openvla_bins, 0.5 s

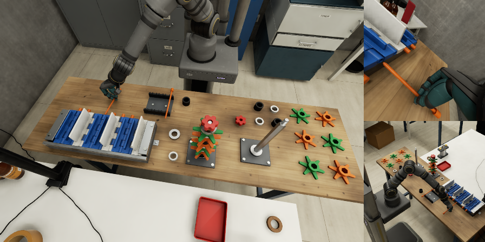R -316 -105 793, -1 58 81, -97 -20 14, 0, tips 12 23 105, 17 35 99, 4 37 98. Base. Camera 652, 0 -51 -86

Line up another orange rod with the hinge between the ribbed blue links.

127 134 126 122 126 128 0 128 128 128 128 128 128 128 128 128 128 128 128
